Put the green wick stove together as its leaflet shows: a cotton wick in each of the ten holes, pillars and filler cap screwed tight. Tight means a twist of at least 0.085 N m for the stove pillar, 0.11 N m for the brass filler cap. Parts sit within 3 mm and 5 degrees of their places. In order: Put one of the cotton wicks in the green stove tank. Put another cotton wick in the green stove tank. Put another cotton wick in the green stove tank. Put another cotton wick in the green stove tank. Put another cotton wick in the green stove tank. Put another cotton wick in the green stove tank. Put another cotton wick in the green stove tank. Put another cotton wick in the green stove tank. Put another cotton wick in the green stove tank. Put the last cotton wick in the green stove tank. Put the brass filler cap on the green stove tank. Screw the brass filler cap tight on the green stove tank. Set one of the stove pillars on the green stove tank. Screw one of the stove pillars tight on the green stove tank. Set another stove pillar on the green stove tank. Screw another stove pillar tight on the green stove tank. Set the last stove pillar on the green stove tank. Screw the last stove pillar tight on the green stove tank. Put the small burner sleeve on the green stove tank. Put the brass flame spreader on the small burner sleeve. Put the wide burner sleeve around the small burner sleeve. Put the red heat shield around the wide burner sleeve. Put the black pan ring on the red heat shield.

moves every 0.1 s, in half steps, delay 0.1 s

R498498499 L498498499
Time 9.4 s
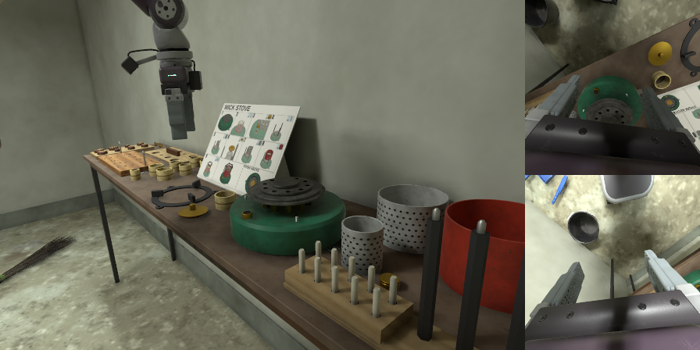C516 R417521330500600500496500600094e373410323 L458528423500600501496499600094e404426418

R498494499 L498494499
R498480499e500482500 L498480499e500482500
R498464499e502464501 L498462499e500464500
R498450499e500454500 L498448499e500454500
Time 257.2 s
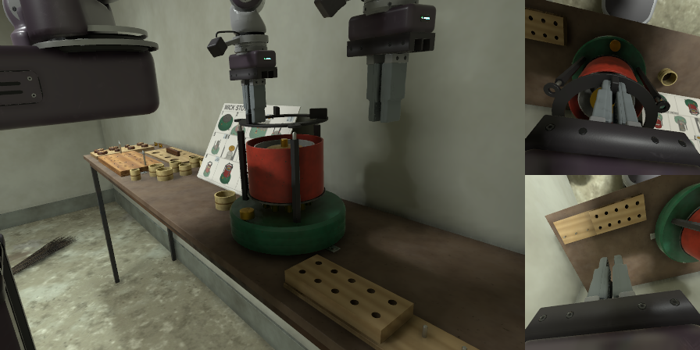C516 R540518361500600500447499585009e496406356 L495524421500600501439499579010e452412423

L497518500
L498512501
L498504501
hold
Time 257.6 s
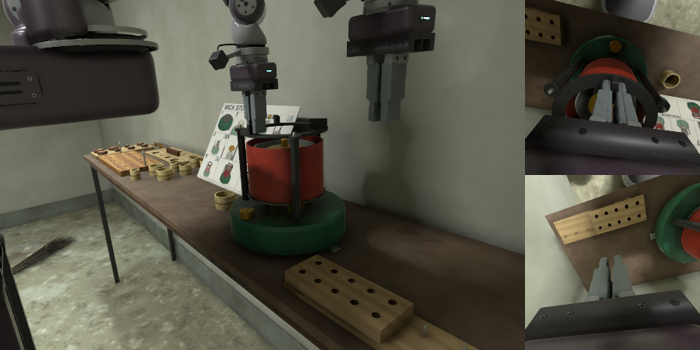C516 R540518361500600500447499585009e496406356 L496529421500600501439499579010e455415423

hold
L497500503500500500510
R497498500
hold
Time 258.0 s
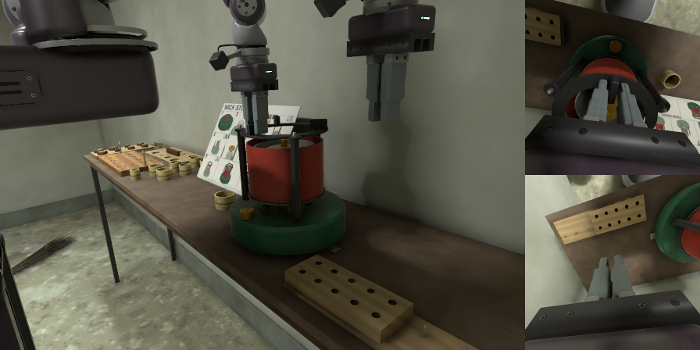C516 R540518361500600500447499585009e496406356 L496529421500600501439499579020e455415423

hold
L494482499
L491456502
L473448517500500500507
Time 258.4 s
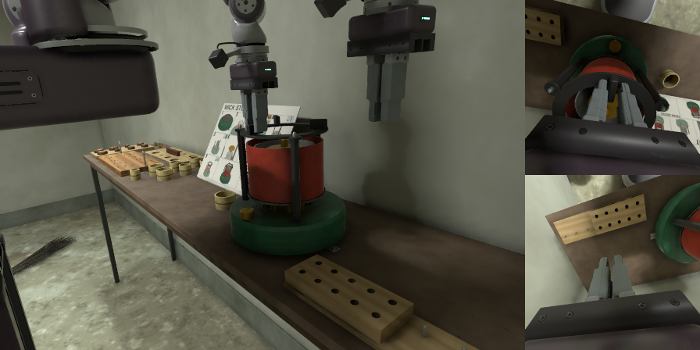C516 R540518361500600500447499585009e496406356 L495526422500600501439499579020e453412423

L439462539
L413480557500500500508
L404486562
L404488562500500500505
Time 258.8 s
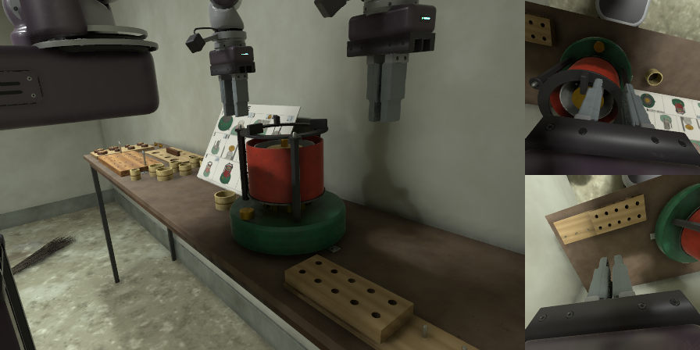C516 R540518361500600501447499585009e496406356 L483520430501600501439500579032e445406427

L405488561
L419490549
L441492535
L463496522
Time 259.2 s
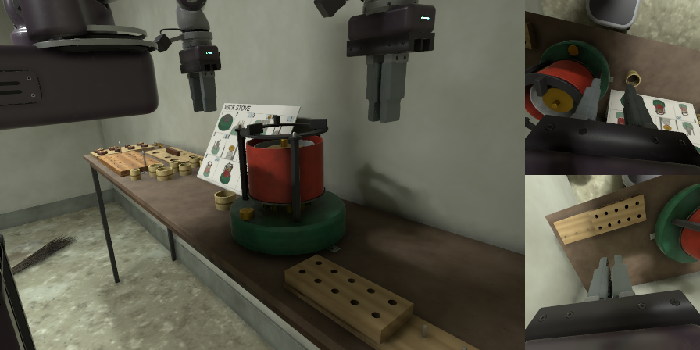C516 R540518361500600501447499585009e497407356 L465518441502600500439501579037e434399433

hold
L494498502500500503503
hold
hold
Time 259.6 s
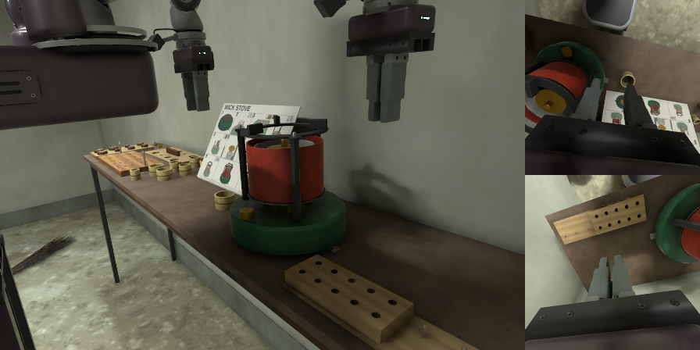C516 R540518361500600500447499585009e496406356 L463518443500600500439500579040e431398435

hold
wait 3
L497500502
hold
hold
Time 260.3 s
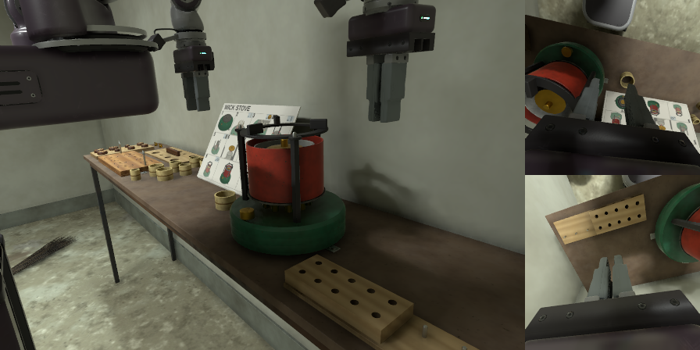C516 R540518361500600500447499585009e496406356 L462518443500600500439500579040e431398435

hold
hold
hold
hold
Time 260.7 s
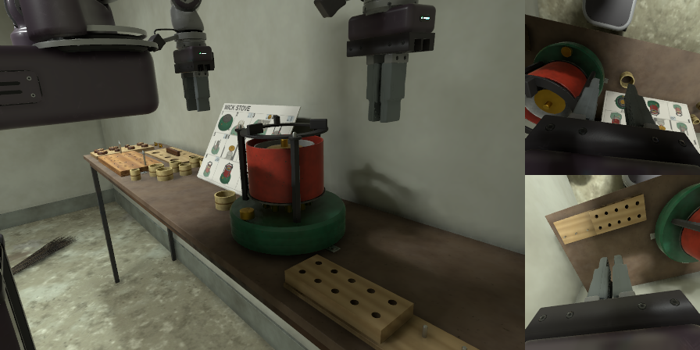C516 R540518361500600500447499585009e496406356 L462518443500600500439500579040e431398435

hold
hold
hold
hold
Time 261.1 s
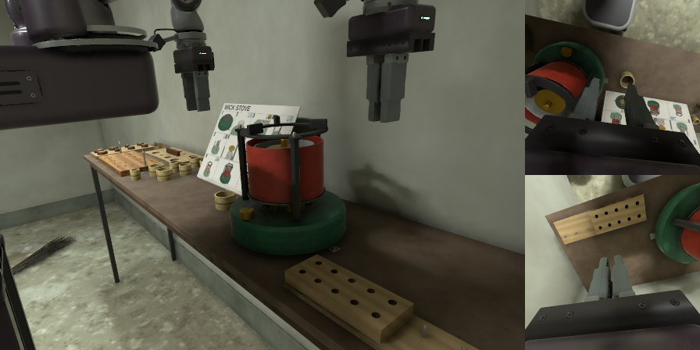C516 R540518361500600500447499585009e496406356 L462518443500600500439500579040e431398435

done
